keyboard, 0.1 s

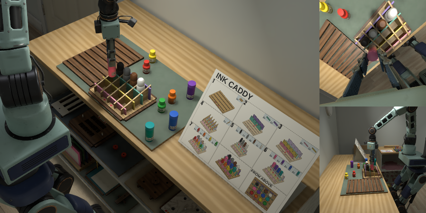R -136 943 1171, 0 100 1, 23 1 -97, 30. Base. Camera 1910, 4 71 70, 100 -5 0

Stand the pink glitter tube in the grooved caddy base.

> f2 x30
